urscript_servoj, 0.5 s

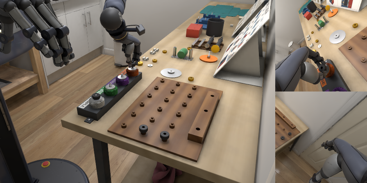R joints 97 70 -60 127 -97 97 -126, 440 -278 331, 0 0 -100, 100 0 0, 96, tips 15 -12 123, 21 106 124, 4 106 125, -13 107 122, -28 104 102. L joints 95 43 -111 121 68 -107 154, 444 246 84, 0 0 -100, -25 -97 0, 16, tips 14 -30 124, 24 -61 125, 5 -62 125, -10 -43 56, -22 -41 51. Torso joints 713. Base. Camera 703 -587 472, -24 83 -51, 96 27 -1
servoj([1.6954, 1.2204, -1.0541, 2.2102, -1.6960, 1.6907, -2.2045]) # right
rq_move(0) # right
set_thumb([0.015, -0.012, 0.123]) # right
set_index([0.021, 0.106, 0.124]) # right
set_middle([0.004, 0.106, 0.125]) # right
set_ring([-0.013, 0.107, 0.122]) # right
set_little([-0.028, 0.104, 0.102]) # right
servoj([1.6620, 0.7460, -1.9317, 2.1119, 1.1925, -1.8666, 2.6823]) # left
rq_move(212) # left
set_thumb([0.014, -0.030, 0.124]) # left
set_index([0.024, -0.061, 0.125]) # left
set_middle([0.005, -0.062, 0.125]) # left
set_ring([-0.010, -0.043, 0.056]) # left
set_little([-0.022, -0.041, 0.051]) # left
set_torso([0.713])
set_base([0.000, 0.000, 0.0000])

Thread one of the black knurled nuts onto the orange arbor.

servoj([1.7029, 1.2146, -1.0509, 2.2041, -1.6906, 1.6995, -2.2054]) # right
servoj([1.7366, 0.8647, -2.0502, 2.2783, 0.9280, -1.6606, 2.3030]) # left
rq_move(251) # left
set_thumb([0.017, -0.049, 0.118]) # left
set_index([0.022, -0.050, 0.122]) # left
set_middle([0.005, -0.054, 0.121]) # left
set_little([-0.022, -0.042, 0.050]) # left
set_torso([0.710])
set_base([0.000, 0.000, 0.0003])
